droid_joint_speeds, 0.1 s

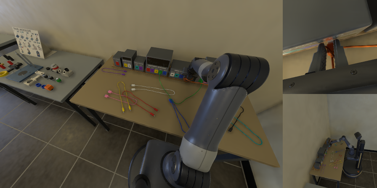R joints -1 41 73 -1 37 1, 681 5 65, 48 0 -88, 0 -100 0, 17. Torso joints 414. Base. Camera 12 177 593, 58 19 -79, 31 -95 0

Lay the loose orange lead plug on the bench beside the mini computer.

[0.00, -0.07, 0.10, 0.00, -0.01, 0.01, 1.00, 0.000, 0.000, 0.000, 0.00]
